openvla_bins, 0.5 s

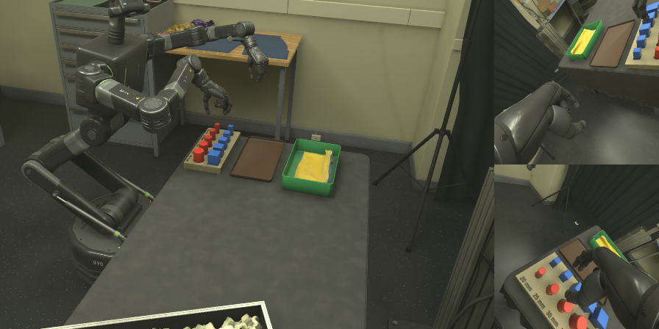R -121 -212 1868, -4 86 52, 99 -4 14, 50, tips 15 15 124, 24 79 125, 6 79 125, -10 40 66, -22 39 60. L 37 -392 2129, -4 86 51, -64 -41 65, 16, tips 15 -25 124, 16 -68 126, 6 -44 74, -10 -40 66, -21 -39 60. Base. Camera 932, 4 -86 -51

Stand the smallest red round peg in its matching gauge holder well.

126 139 78 128 144 137 132 128 128 128 128 128 128 128 128 128 128 128 128 128 128 128 128 128 128 128 128 128 43 128 128 128 128 128 128 128 128 128 128 128 128 128 128 128 128 128 128
